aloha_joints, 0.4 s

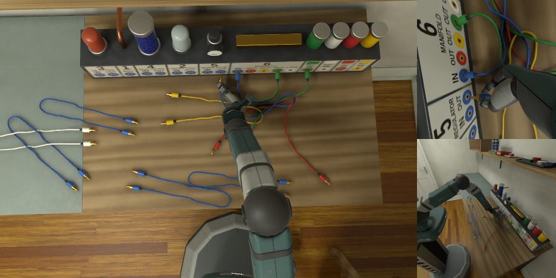R joints -20 57 93 -10 146, 708 247 43, 73 63 -28, 5 -46 -89, 3, tips 12 34 124, 17 58 125, 7 45 63. Torso joints 710. Base. Camera 366 235 1276, 13 2 -99, 19 -98 1
[-0.355, 0.992, 1.627, -0.182, 2.552, 0.03, 0.012, 0.034, 0.124, 0.017, 0.058, 0.125, 0.007, 0.045, 0.063, 0.710, 0.000, 0.000, 0.000]

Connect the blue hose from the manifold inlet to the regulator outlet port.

[-0.352, 1.019, 1.571, -0.143, 2.548, 0.00, 0.015, 0.044, 0.121, 0.018, 0.047, 0.121, 0.007, 0.045, 0.064, 0.710, 0.000, 0.000, 0.000]
